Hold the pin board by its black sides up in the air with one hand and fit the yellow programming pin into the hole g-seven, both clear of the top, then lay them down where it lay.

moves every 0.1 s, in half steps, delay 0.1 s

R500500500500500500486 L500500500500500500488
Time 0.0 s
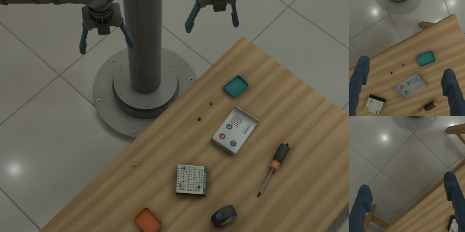C564 R466805453500600500599500516124e383747463 L541795466500600500599500516124e619748492

R503506494500512500500 L499504493500492500500
R507514482500534500478 L498508482500480500500
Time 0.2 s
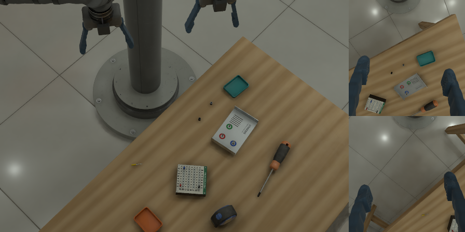C564 R466805453500600500599500516124e383747463 L541795466500600500599500517124e619748492

R513524467500558500500 L497514469497466500500
R517530455500578500491 L496518459497456500500
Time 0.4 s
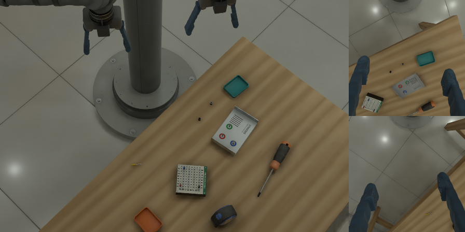C564 R466807451500600500600500505102e383747462 L541796464500600500597500523122e618749491

R518534448500588500500 L493522453496448501500
R519538443500594500492 L494524449496442501500
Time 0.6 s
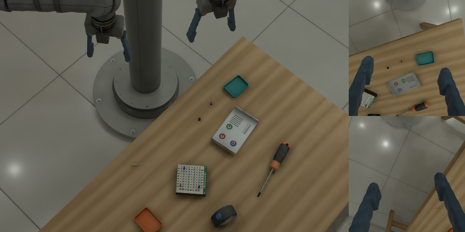C564 R468809447500600500598500481094e385750461 L541797461500600500593500536112e618750490

R522538440500596500500 L494526446494440503500
R522538438497598500492e531546480 L493524445494438503500
